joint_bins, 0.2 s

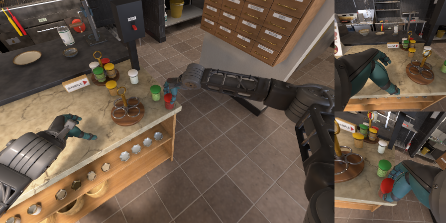R joints 64 71 -71 98 57 -54 59, 609 -407 76, 7 19 -98, 93 -36 0, 52, tips 15 12 124, 23 78 125, 6 79 125, -10 40 66. L joints 79 30 -80 100 45 -61 94, 619 -25 173, 12 -51 -85, -99 -15 -5, 84, tips 15 3 125, 23 -96 125, 7 -96 125, -10 -40 66. Torso joints 331. Head -41 52. Camera 217 -50 627, 47 -41 -78, -66 -75 0

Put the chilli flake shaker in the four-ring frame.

128 128 128 128 128 128 128 91 129 137 127 128 123 127 128 123 126 128 128 126 128 128 128 128 128 128 128 223 128 128 128 128 128 128 128 128 128 128 128 128 128 128 128
